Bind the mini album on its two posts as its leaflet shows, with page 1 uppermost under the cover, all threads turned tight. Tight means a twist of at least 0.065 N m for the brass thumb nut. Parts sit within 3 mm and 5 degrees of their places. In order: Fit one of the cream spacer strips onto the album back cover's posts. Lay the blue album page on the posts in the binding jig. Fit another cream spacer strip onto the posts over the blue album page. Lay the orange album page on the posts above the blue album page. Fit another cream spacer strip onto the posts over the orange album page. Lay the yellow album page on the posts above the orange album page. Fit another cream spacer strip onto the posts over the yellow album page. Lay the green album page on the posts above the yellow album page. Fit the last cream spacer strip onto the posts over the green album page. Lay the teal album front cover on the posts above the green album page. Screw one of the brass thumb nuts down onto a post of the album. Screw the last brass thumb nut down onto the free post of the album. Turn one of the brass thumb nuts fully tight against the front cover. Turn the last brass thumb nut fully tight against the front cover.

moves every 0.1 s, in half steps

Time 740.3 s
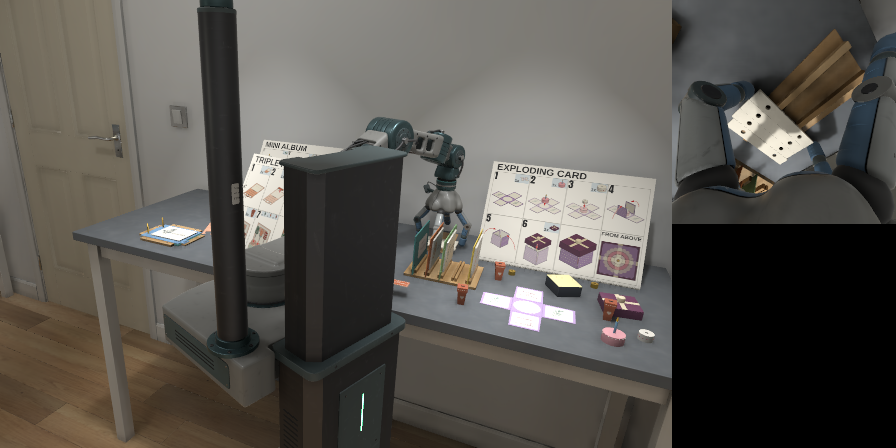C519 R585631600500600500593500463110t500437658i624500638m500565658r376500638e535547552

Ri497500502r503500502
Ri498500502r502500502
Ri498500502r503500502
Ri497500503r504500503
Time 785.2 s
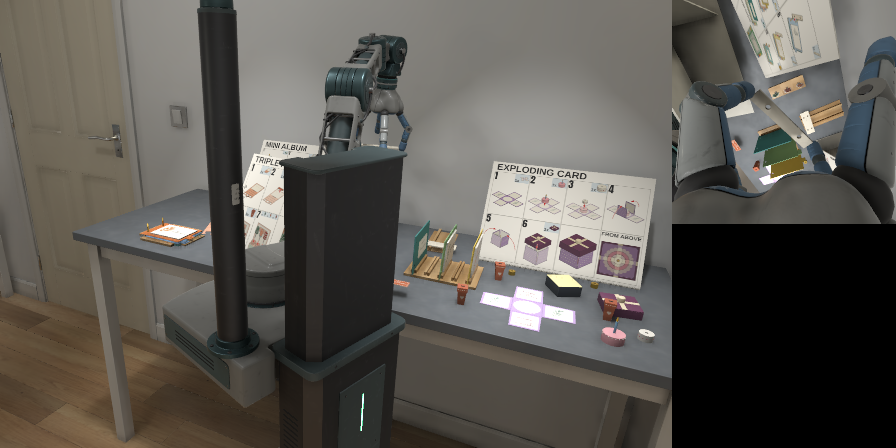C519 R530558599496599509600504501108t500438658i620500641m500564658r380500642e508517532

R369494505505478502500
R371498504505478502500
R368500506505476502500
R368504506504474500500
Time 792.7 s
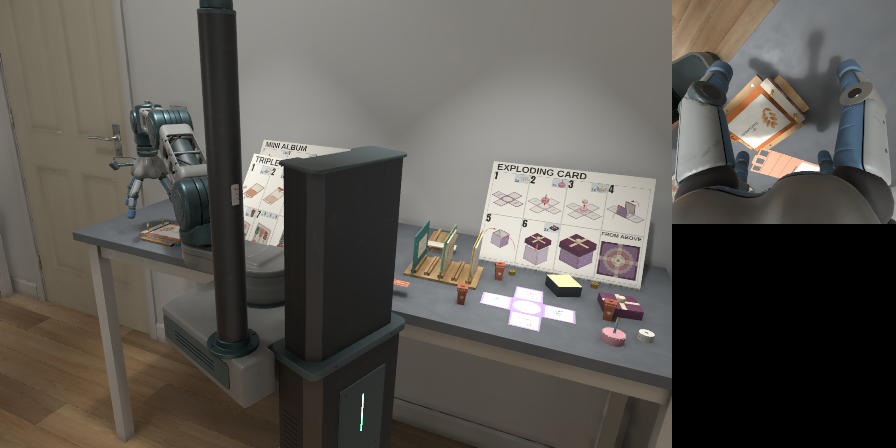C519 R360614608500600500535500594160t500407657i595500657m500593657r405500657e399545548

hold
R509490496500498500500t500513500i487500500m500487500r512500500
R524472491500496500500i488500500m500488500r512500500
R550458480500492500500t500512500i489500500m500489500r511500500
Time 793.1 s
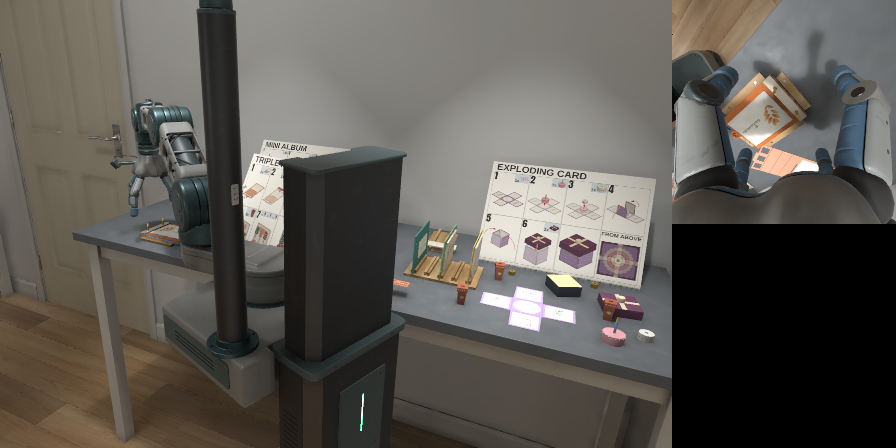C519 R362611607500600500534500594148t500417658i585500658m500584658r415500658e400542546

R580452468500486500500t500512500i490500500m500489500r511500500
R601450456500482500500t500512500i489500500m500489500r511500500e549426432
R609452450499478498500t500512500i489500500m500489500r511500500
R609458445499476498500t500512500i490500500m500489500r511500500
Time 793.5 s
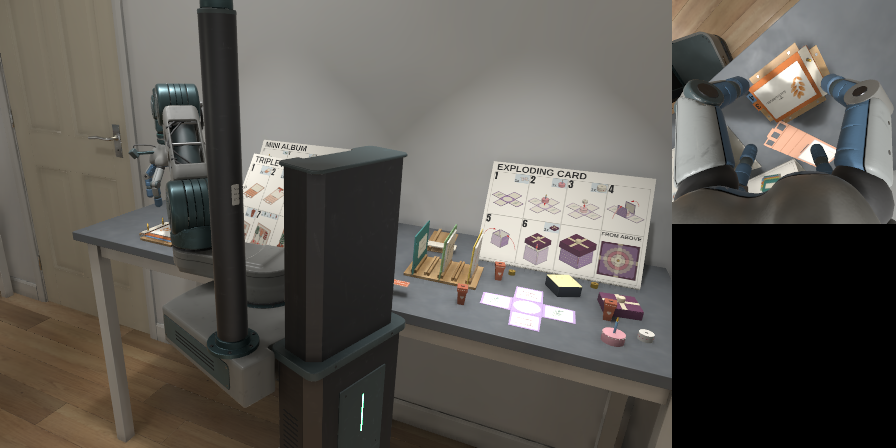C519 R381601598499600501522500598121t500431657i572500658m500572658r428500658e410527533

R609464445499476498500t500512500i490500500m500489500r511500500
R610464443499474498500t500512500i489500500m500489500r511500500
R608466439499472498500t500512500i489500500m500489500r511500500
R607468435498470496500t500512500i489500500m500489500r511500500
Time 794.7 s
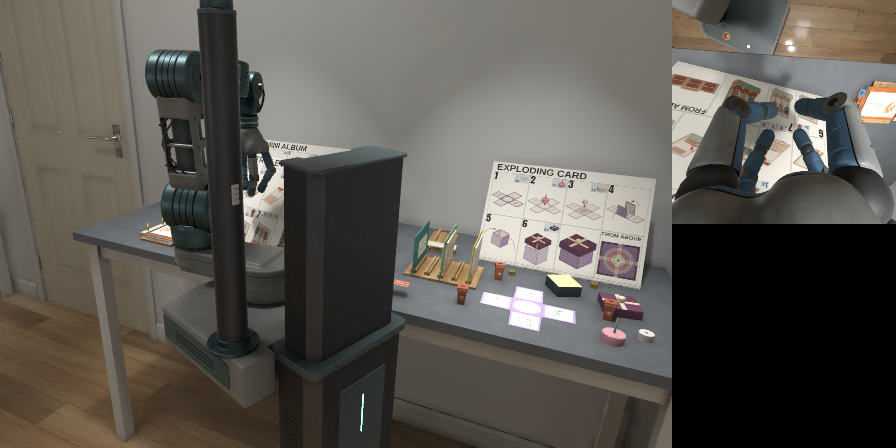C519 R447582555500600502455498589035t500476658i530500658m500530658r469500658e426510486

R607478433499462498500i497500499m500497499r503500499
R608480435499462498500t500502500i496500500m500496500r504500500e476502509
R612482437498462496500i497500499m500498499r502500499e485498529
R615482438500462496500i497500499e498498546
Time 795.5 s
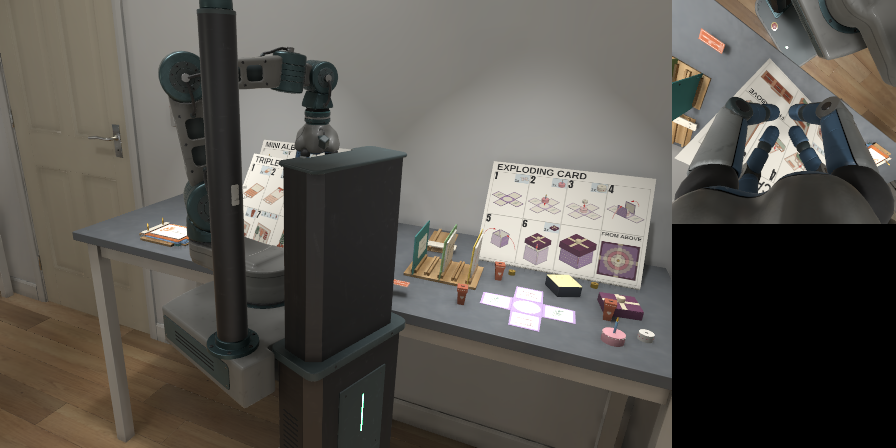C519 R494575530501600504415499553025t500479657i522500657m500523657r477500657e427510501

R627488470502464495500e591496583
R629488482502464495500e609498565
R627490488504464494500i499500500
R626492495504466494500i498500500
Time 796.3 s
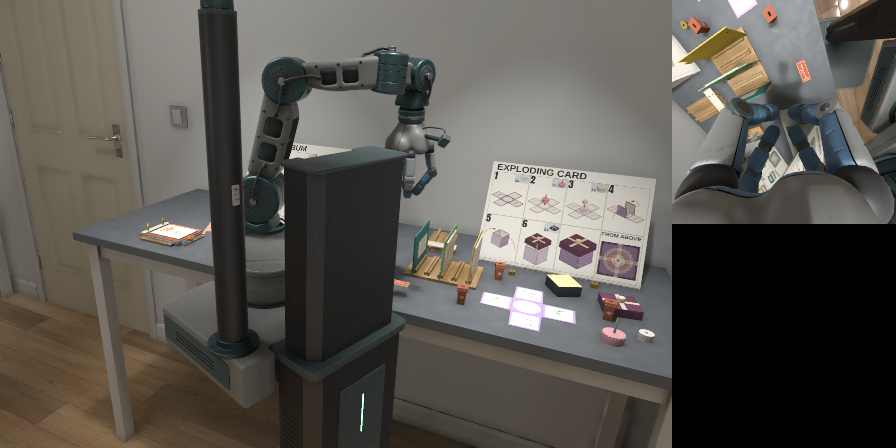C519 R548572527504599510400504505024t500479658i521500657m500522657r478500657e479512516

R624508527505470493500
R626514531504472494500
R621518535504474494500
R618526538504476494500
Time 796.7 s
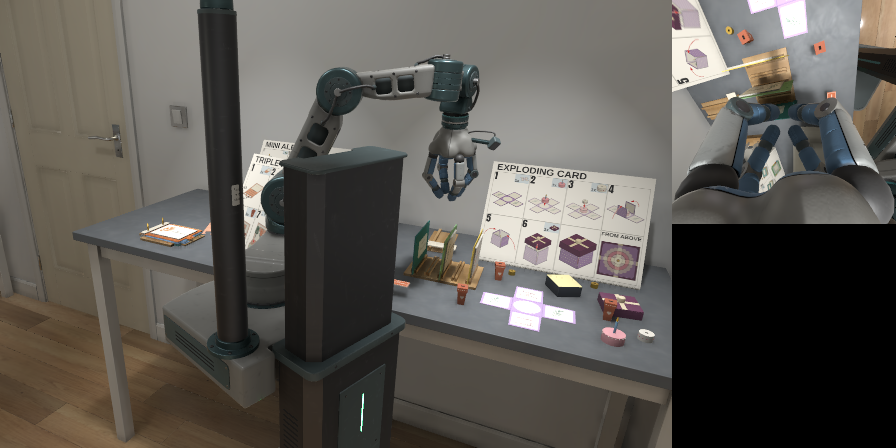C519 R571574532505599512401507486024t500479657i521500658m500522658r479500658e507517515

R617536541504478494500
R607550542504480494500
R590566539504482494500
R566572531503486496500
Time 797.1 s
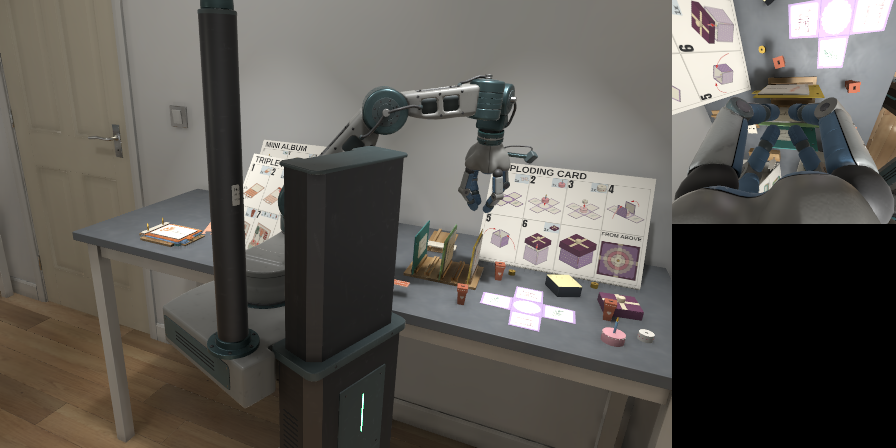C519 R597585540506599515405510469024t500479657i521500658m500522658r479500658e529528515

R537566522503492496500
R514546511501496497500
R501522506
hold
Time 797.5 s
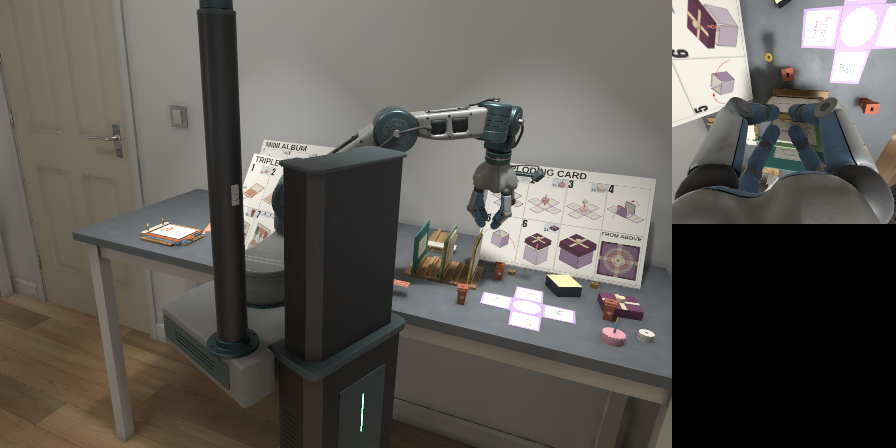C519 R602595542506599516407511465024t500479657i521500658m500522658r479500658e534537517

hold
hold
hold
hold
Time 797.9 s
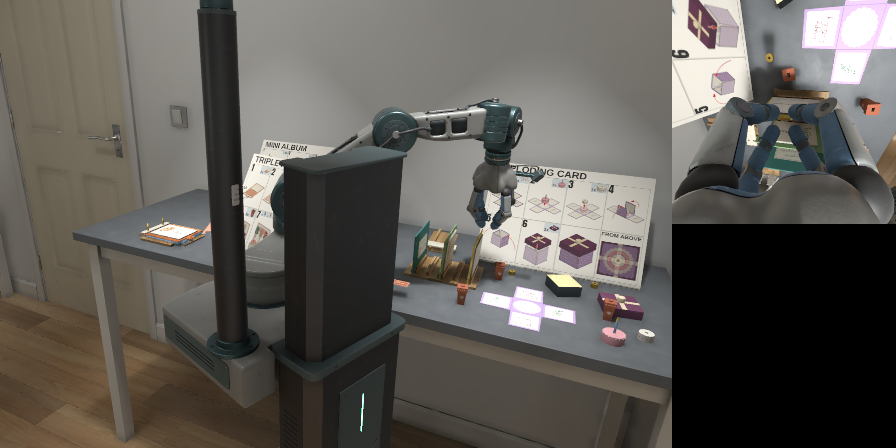C519 R602595543507599516407512465024t500479657i521500658m500522658r479500658e533537517

R490514503
R483530506
R479546508
R483556506
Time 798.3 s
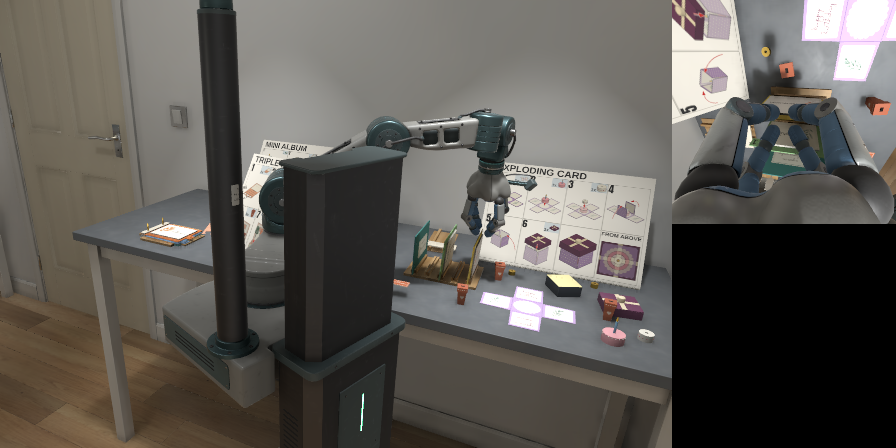C519 R599603544506599516407512465024t500479657i521500658m500522658r479500658e530542519

R488554503
R495540503
R498520501
R500506500
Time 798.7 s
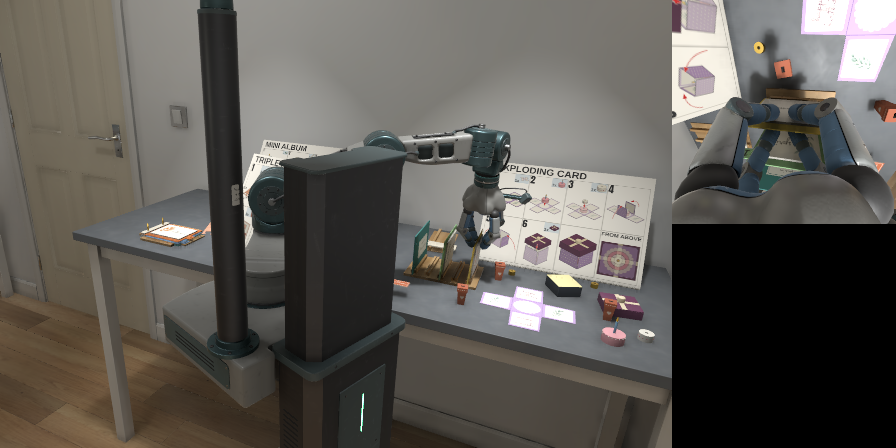C519 R598610544507599516407512465024t500479657i521500658m500522658r479500658e528550519

hold
Rt500505500i495500500m500495500r506500500
hold
Rt500505500i494500500m500494500r506500500
Rt500505500i494500500m500494500r506500500
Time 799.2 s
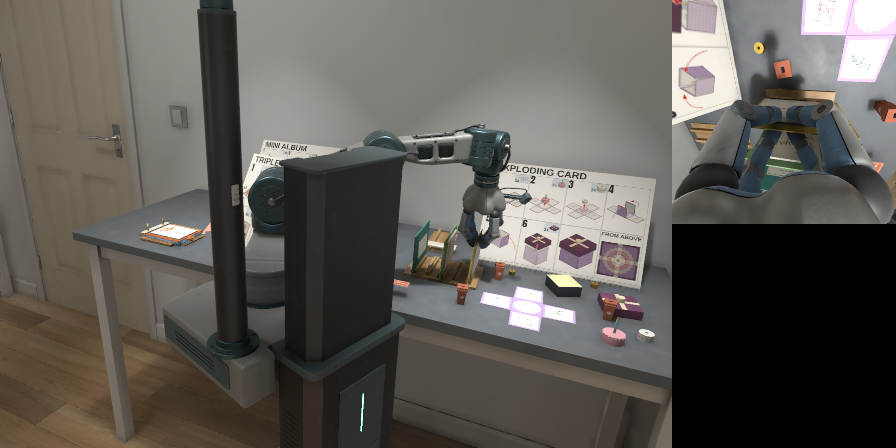C519 R598610544507599516407512465015t500483657i517500658m500517658r484500658e528550519

Rt500499500i494500500m500494500r501500500
Rt500502499i497500498m500497498r504500498
Ri496500497m500496497r505500497
Rm500497497
hold
Rt500502499
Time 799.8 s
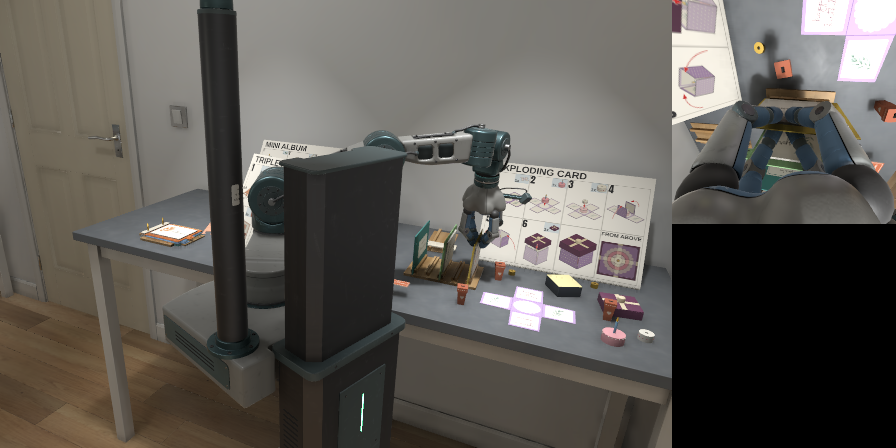C519 R598610544507599516407512465012t500484657i515500658m500515657r485500658e528550519

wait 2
R500492500
R500482500
R500466500502500499500
R500454500503500501500
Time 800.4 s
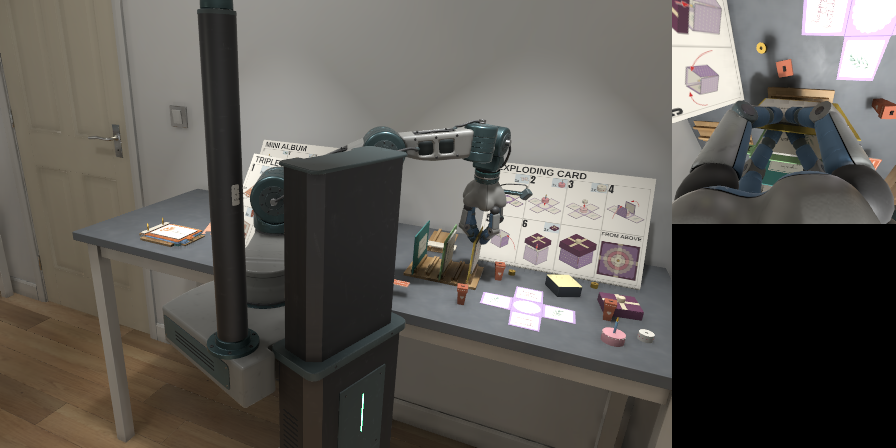C519 R598607544507599516407512465012t500484657i515500658m500515657r485500658e528547519

R500438500506500504500
R502428499507500505500
R503424496510500506500
R501424497510500506500
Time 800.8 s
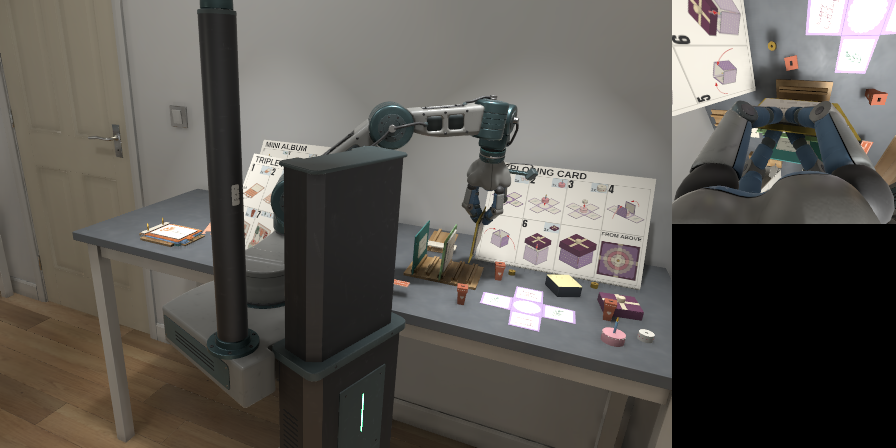C519 R598594545505598520407512466012t500484657i515500658m500515657r485500658e532532516

R495434498510500506500
R487444502507500505500
R485452505506500504500
R488470503
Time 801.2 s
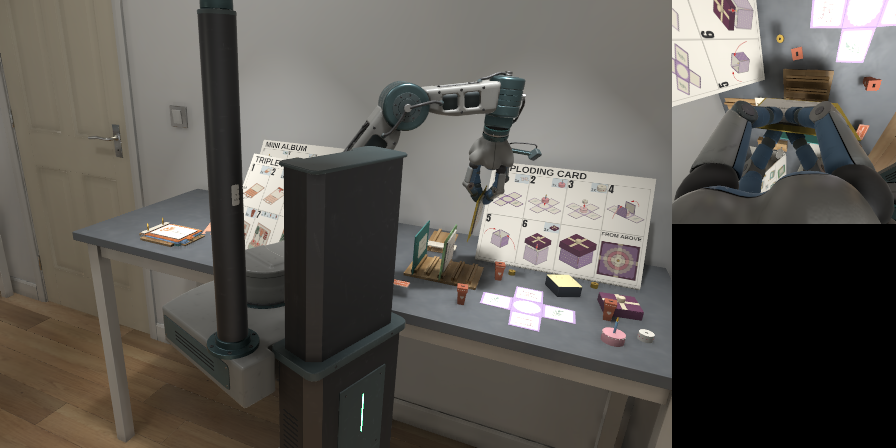C519 R596579545502597525406511466012t500484657i515500658m500515657r485500658e537522507

hold
R496502502502498504500
hold
hold
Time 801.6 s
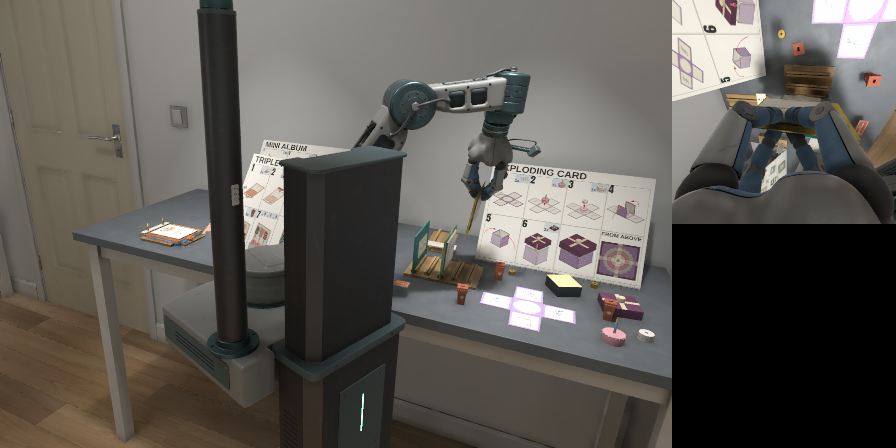C519 R595578545500597526407510466012t500484657i515500658m500515657r485500658e539521504

hold
hold
R478492510e468484511
R451484523501500502500e444474518
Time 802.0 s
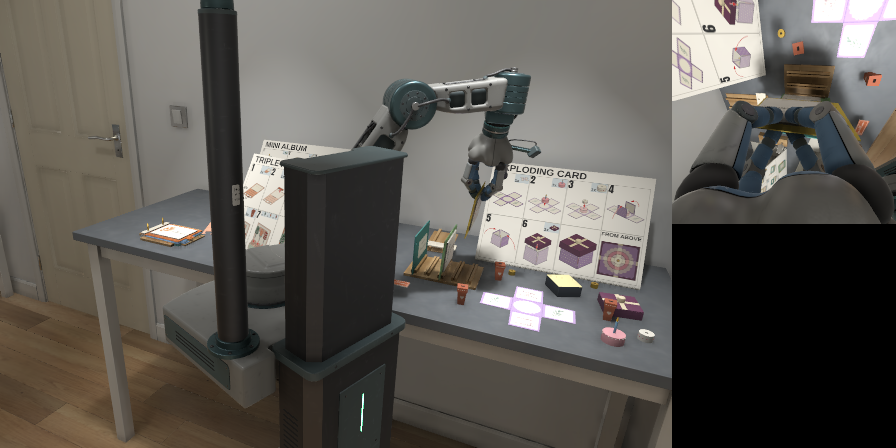C519 R594577546500596527406509466012t500484657i515500658m500515657r485500658e537520505

R418476542504500505500e434470516
R402474550507500510500e440472500
R393472554511500514500e460478481
R389470556516500519500e481486469
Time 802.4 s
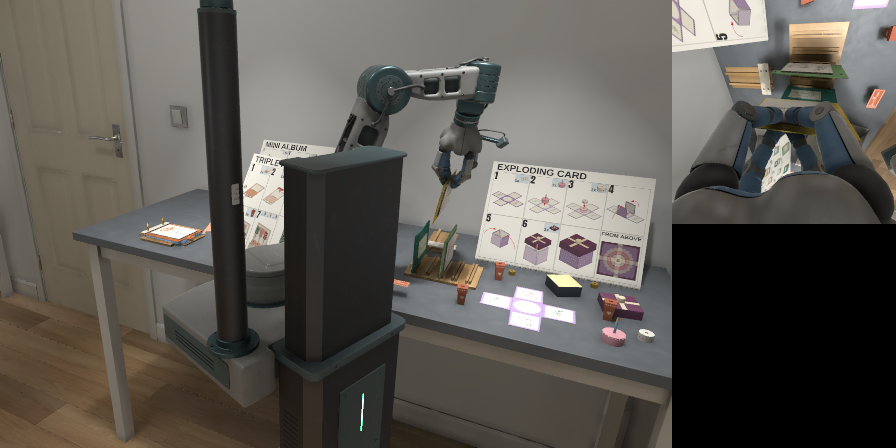C519 R575572556495595531406506466012t500484657i515500658m500515657r485500658e525514505

R390470557521500525500e499492465
R391468559524500531500e508496465
R393468558525500534500e509498467
R394466560529498537500e507500468
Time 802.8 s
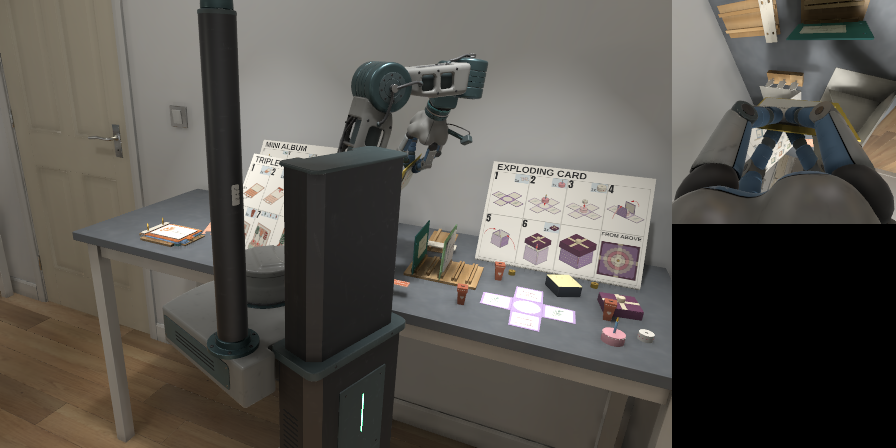C519 R552565570478586546406493467012t500484657i515500658m500515657r485500658e523513498

R394464562532498538500i496499498m500498499r504499498e503500470
R395462564530500539500e495498480
R397460563529500537500e485496492
R398458565531500536500
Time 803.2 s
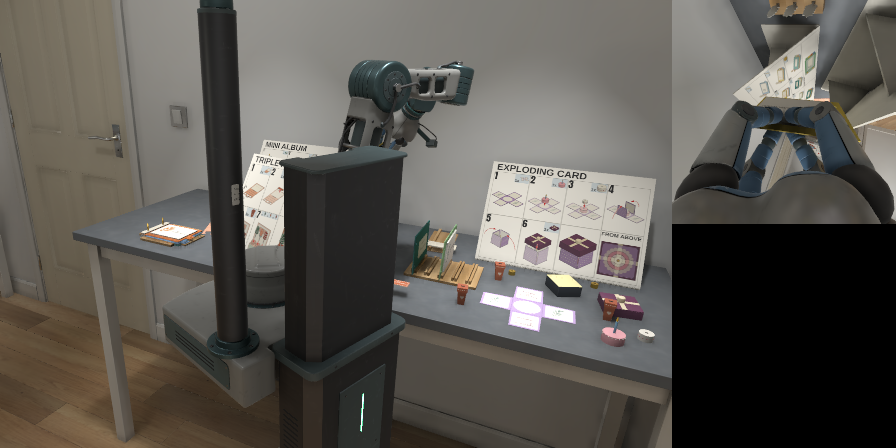C519 R529557584458566562410477463012t500484657i515500657m500516657r485500658e522512495

R396458566529500533500
R395460564525500530500
R392464561522498527500
R388468558519500522500
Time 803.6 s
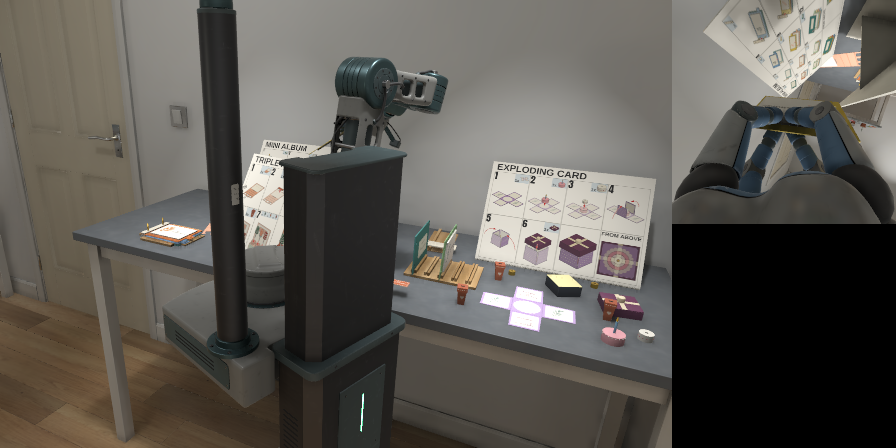C519 R507548598445543572416465458012t500484657i515500657m500516657r485500658e515511497

R383472552519500513500
R377478544521498503500
R374488534524498491500
R371496527525498479500e454502469
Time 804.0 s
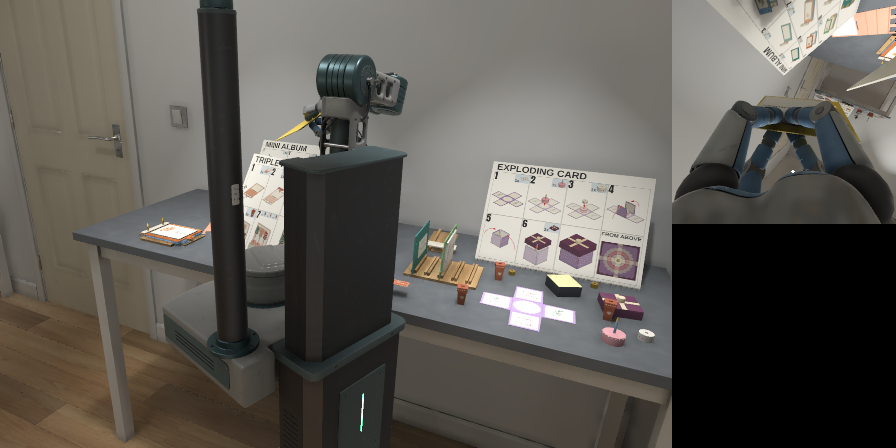C519 R482543608443531577418470451012t500484657i515500657m500516657r485500658e505510496

R368504517523498469500
R369510510520498459500
R368516506520498450500
R367522500519496442500
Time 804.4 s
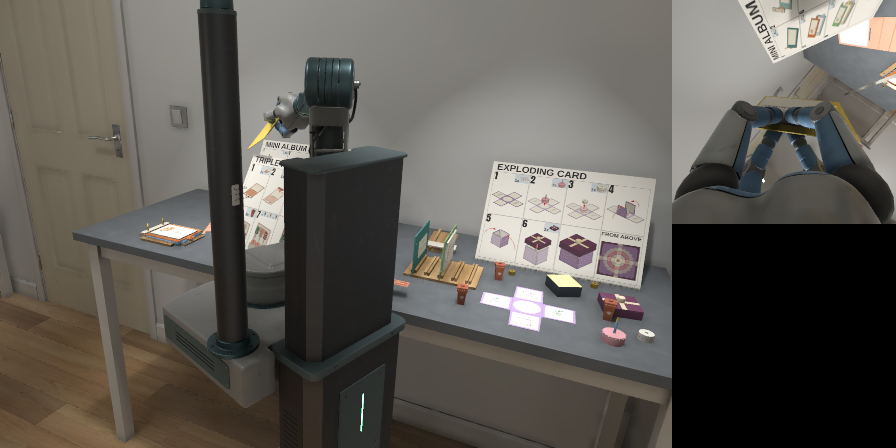C519 R455546611451534580415501447012t500484657i515500657m500516657r485500658e497512490

R370528494515492435500t500502499i497499499r505499498
R371532491511490430500
R371536486509488427500
R372540484506486424500
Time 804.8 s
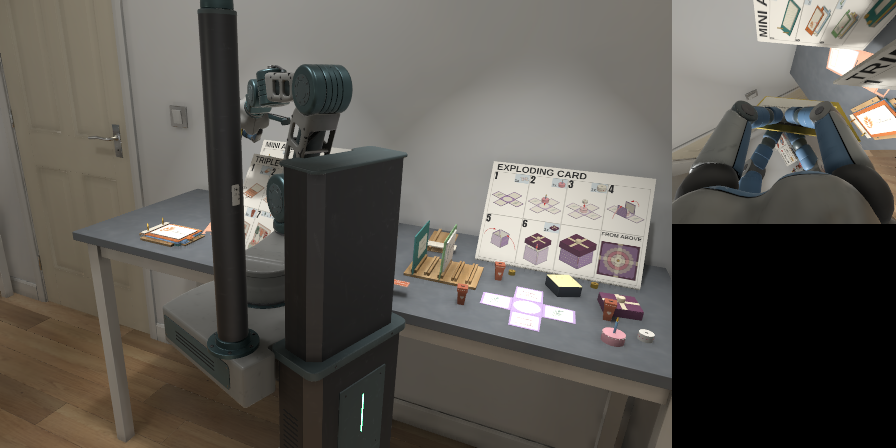C519 R428553610465548580431545443012t500484657i515500658m500516657r485500658e492515499

R373544481503482423500
R375550480502478421500
R379556478500476422500i496499498r505499497
R381562479498474426500
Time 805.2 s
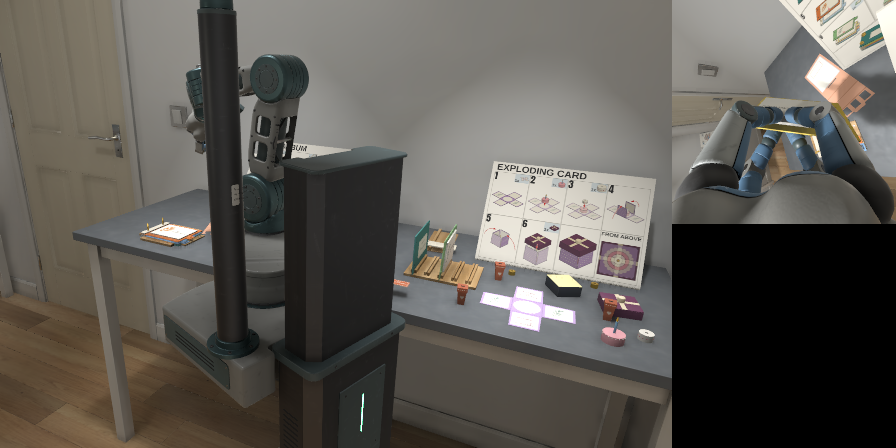C519 R403564606484562577475572436012t500484657i515500658m500516657r485500658e467510515

R386570479497474433500
R394576478496474437500
R403584478497474444500
R411592481499476452500
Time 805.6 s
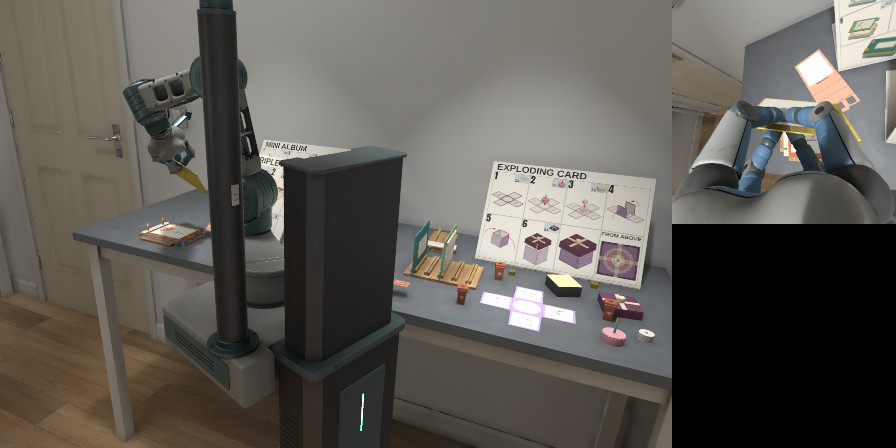C519 R381580602500569572523571433012t500485657i515500657m500516657r485500657e434512522

R428602484501478462500
R444604485501480471500
R467590491503488483500i496499498r504499498
R485566496502494495500
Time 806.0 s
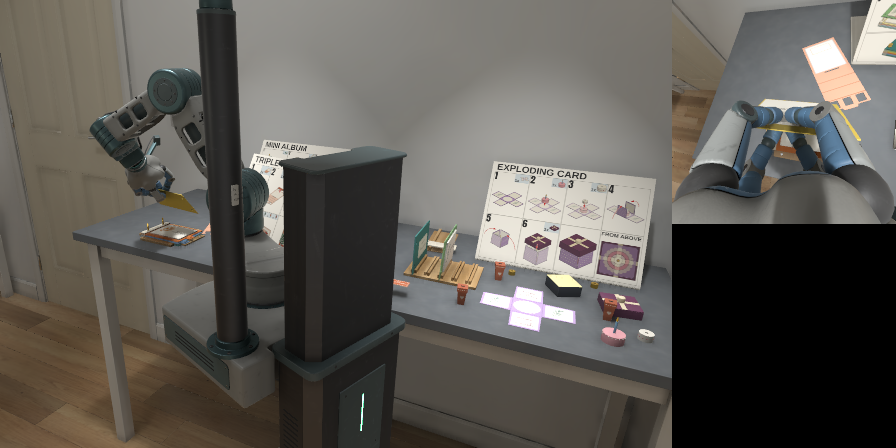C519 R369601599507567574547563438012t500485657i515500657m500516657r485500657e412520523

R496536497
R502512499500498500500
hold
R500498500
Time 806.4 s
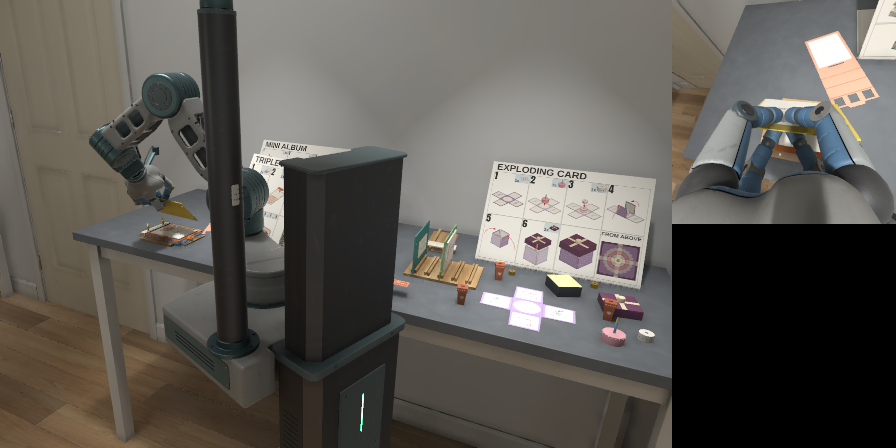C519 R368606599506567574548563439012t500485657i515500657m500516657r485500657e410522524

hold
hold
R501516502499498498500
R502530504
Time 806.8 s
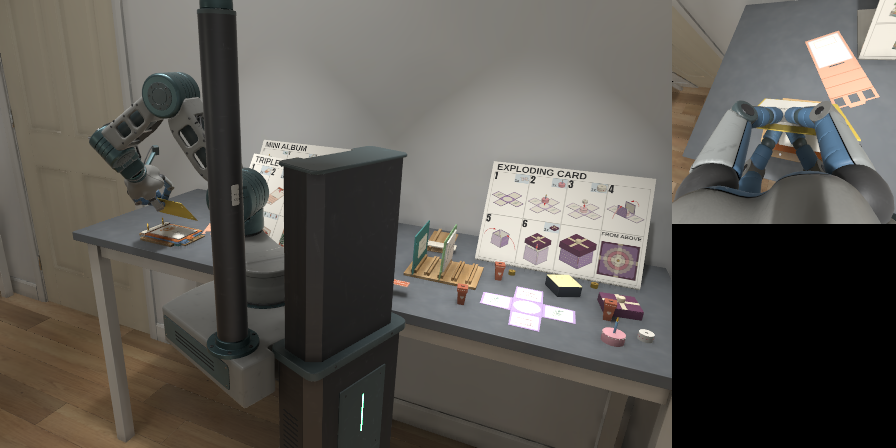C519 R368607599506567574549563439012t500485657i515500657m500516657r485500657e410522524

R502532504499498498500i497499498r504499498
R500522500i497499498r504499498
R498520492i497499498r504499498
R492520484i497499499r504499499
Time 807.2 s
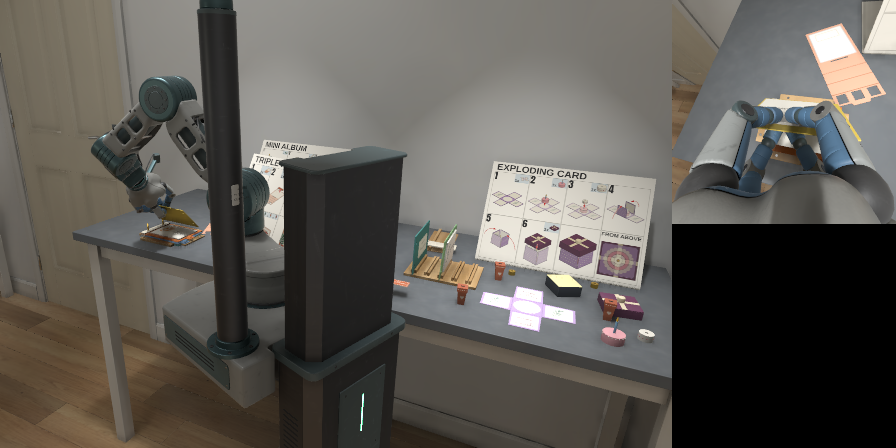C519 R368613599506568574550562439012t500485657i515500657m500516657r485500657e407524525

R489522481
R492522484i498499500m500499500r503499499
R495522489t500501500i499500500m500499500r501500499
R494520492t500499500i501500500m500500499r499500499
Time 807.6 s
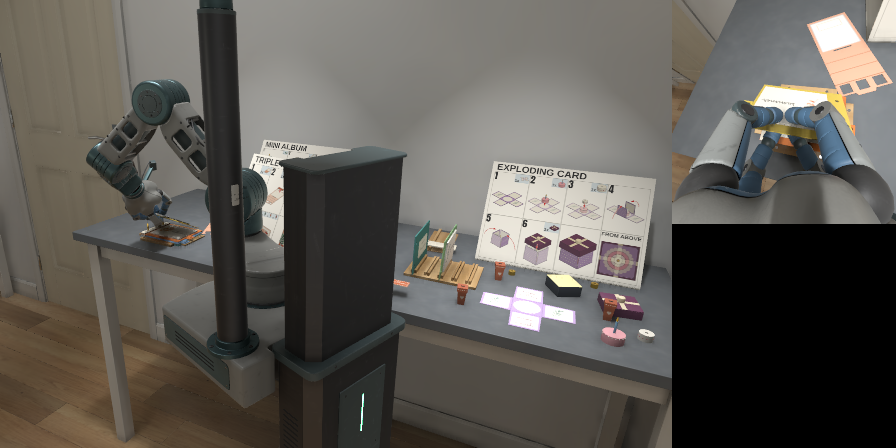C519 R367617596506567574550562439013t500485657i515500657m500517658r484500658e404526524

R492520493t500497500i503500499m500502499r498500499
R492520493t500499500i501500499m500499499r501500499
R492520493t500498500i502500500m500501499r500500499
R493520495t500494500i507500500m500505499r494500499
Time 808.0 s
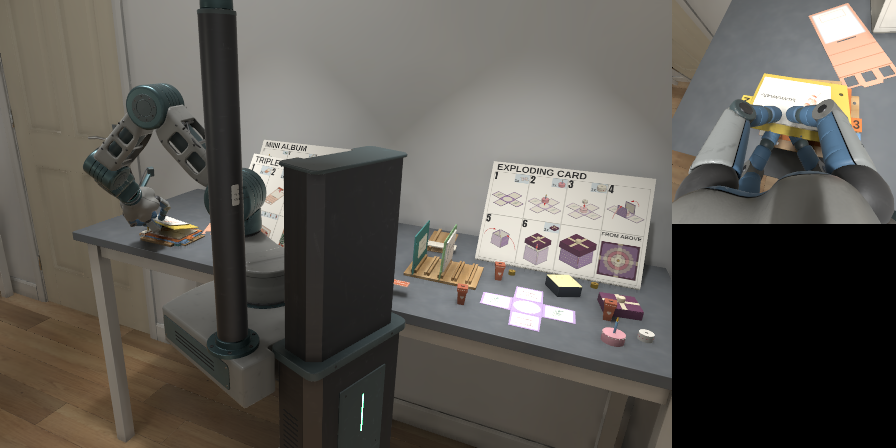C519 R365621594506567574550562439019t500482657i517500657m500520658r481500658e400528523

R492516493t500481500i520500501m500517499r482500499
R494510492t500490500i511500500m500507499r491500499
R493504490t500486500i515500500m500514499r486500499
R493502486t500493500i507500500m500507500r492500500
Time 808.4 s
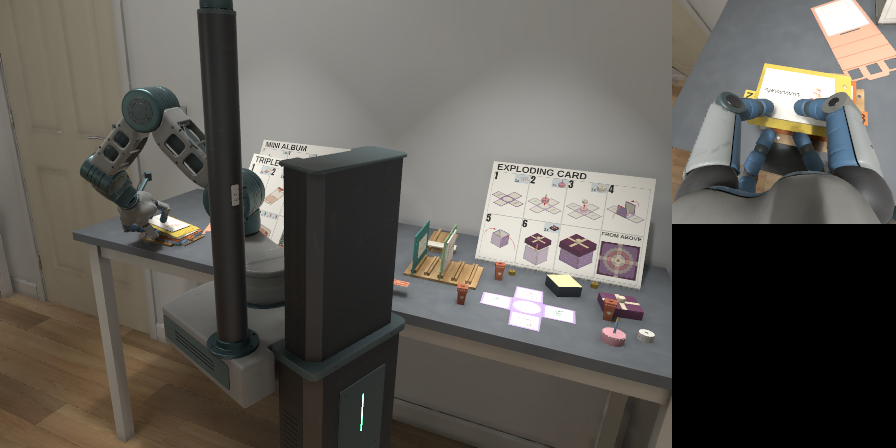C519 R364624593506567574550562439043t500468657i531500657m500531657r469500657e398530522

R492500484t500495500r494500500
R492496484498502501500t500495500i506500500m500506500r494500500
R496478487492506506500t500484500i517500500m500517500r484500500
R500458491485514514500t500474500i526500500m500526500r474500500
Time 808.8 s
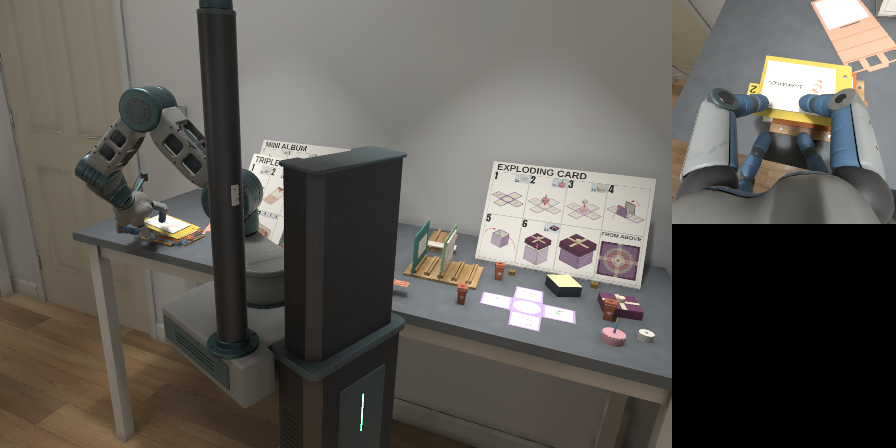C519 R362622589506569572547561437067t500457657i543500658m500543657r458500657e399528521

R509454505473524522500i522500500m500522500
R512462516463534529500r486500500
R513476527459538531500
R515484531458540527500
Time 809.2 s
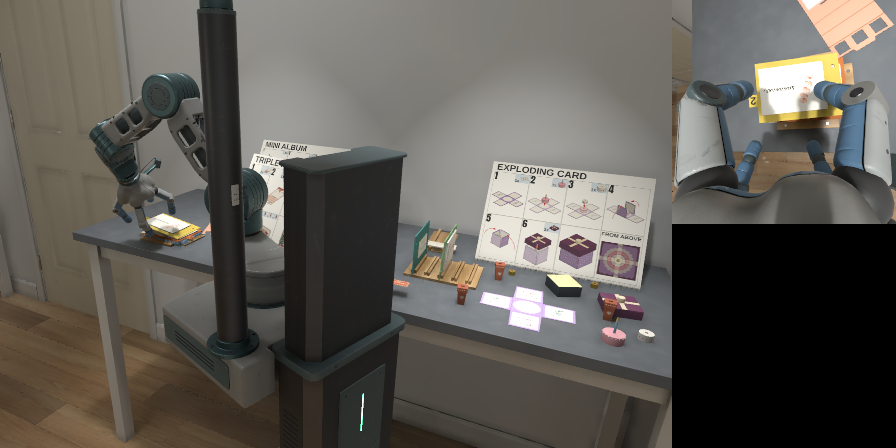C519 R363615590505583556524553419108t500436657i563500658m500563657r437500657e410522527

R516490532458542524500
R517494532457544521500
R518498533458546518500
R517500536458546514500
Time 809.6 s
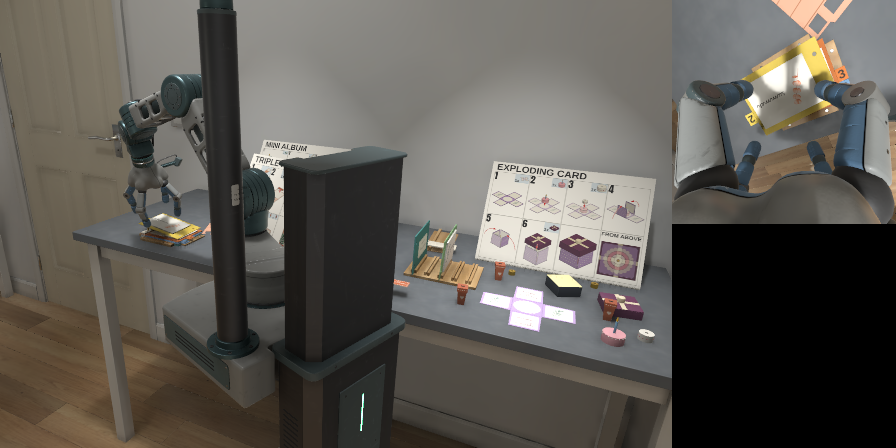C519 R367613597503597524484524404110t500435657i564500658m500564657r436500658e416524538

R518502538460542510500
R518502538466536508500
R515502526479522503500
R507502510492508502500
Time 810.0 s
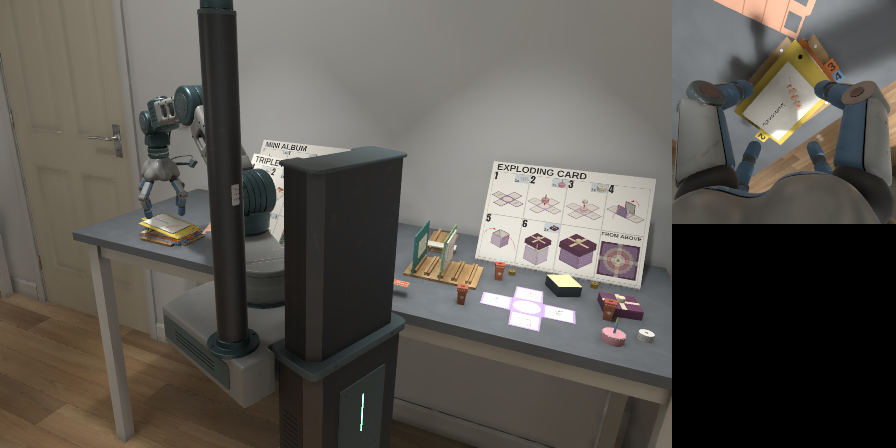C519 R370613603501600502461502408110t500435657i564500658m500564657r436500658e417530551

hold
hold
hold
hold
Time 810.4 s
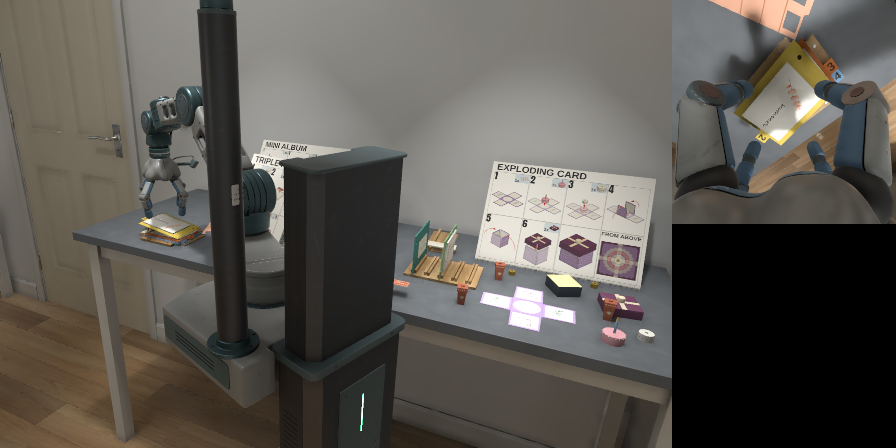C519 R371614603500600500459500409110t500435657i564500658m500564657r436500658e418530551

hold
Rt500496501i509500500m500505501r491500500
Rt500486502i526500498m500514502r474500498
Rt500479501i548500488m500523501r454500490
Rt500480500i546500484m500523499r454500484
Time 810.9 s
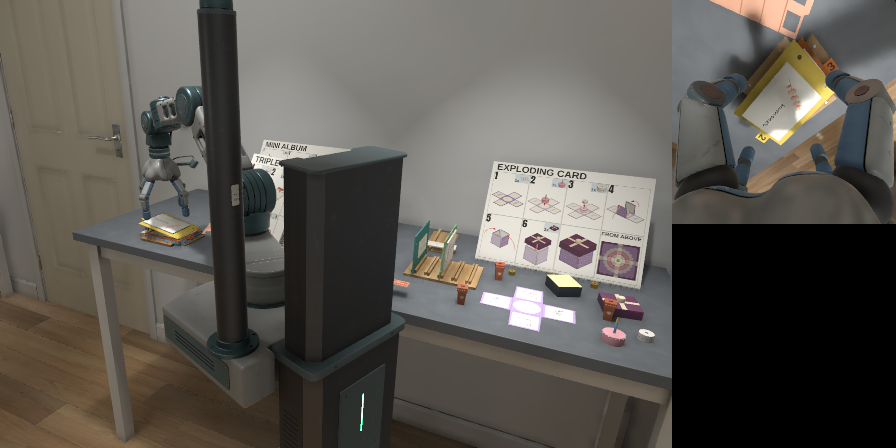C519 R371614603500600500459500409128t500426659i580500658m500573659r420500657e418530551

Rt500485498i532500485m500516498r468500485
hold
Ri508500493r491500493
hold
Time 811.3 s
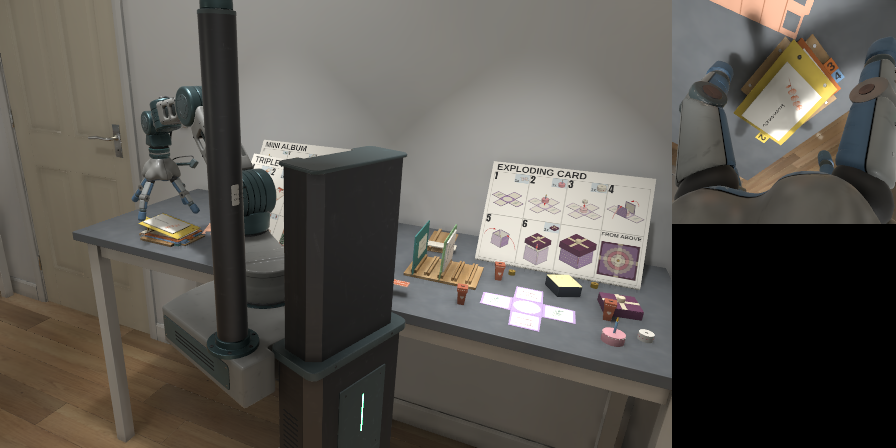C519 R371614603500600500459500409160t500407657i620500642m500593657r380500642e418530551

R501504502501500502500t500506500m500493500
R505518502504498509500t500512500m500487500
R511534504507496519500t500512500m500488500r499500499
R510540502509496522500t500511500m500489500e544484503
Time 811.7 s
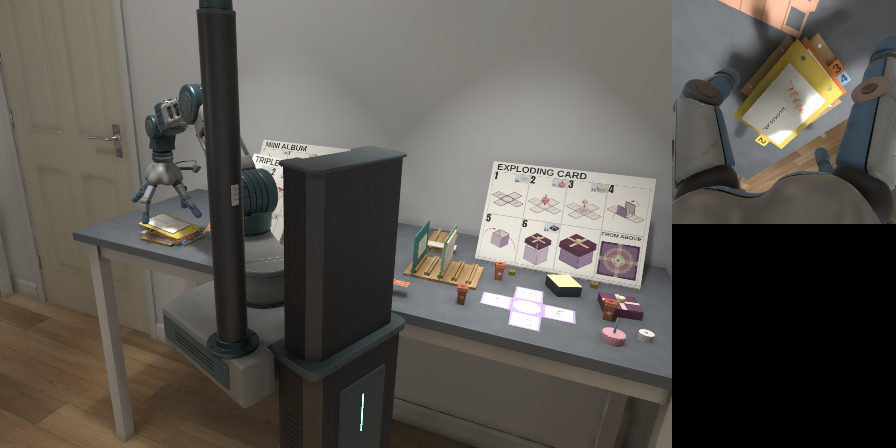C519 R371617603496600502460500408149t500416658i624500639m500584658r376500639e421529551

R507538501508496521500t500502500m500499500
R502532499t500503501i498500501m500494501r502500501
R502528499503500505500t500504500i500500499m500496500r500500499
R500522500501500502500t500504500i501500499r499500499
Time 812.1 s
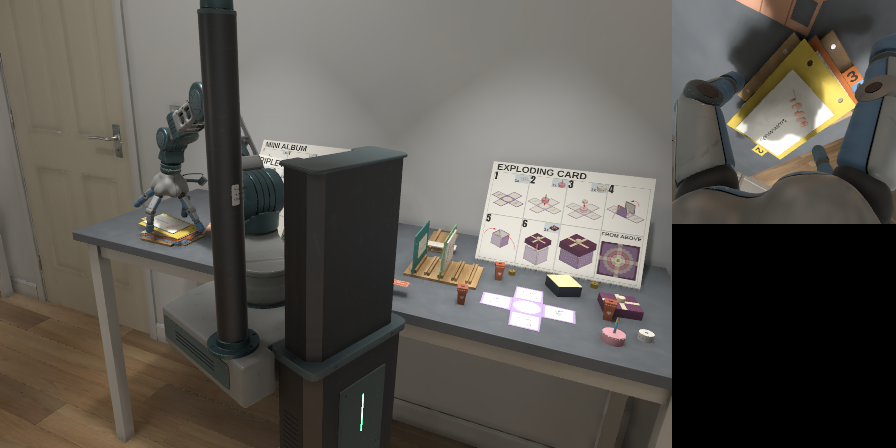C519 R372625604484598507462500407134t500423658i622500639m500576658r377500639e426528552

R501514502t500508499m500492499
R500506500t500511500m500489500
Rt500511500m500489500
R500500500t500505500m500496500
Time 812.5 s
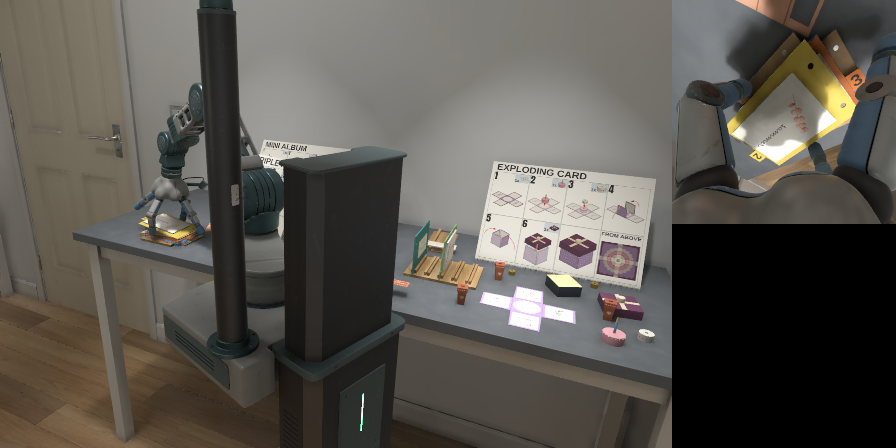C519 R372627604484598507462500407112t500435658i624500638m500566658r375500638e425528552

Rt500503500i497500503m500495500r503500503
Rt500503500i494500505m500494500r506500506
Ri494500506r507500506
R499498498t500504500i495500504r504500503
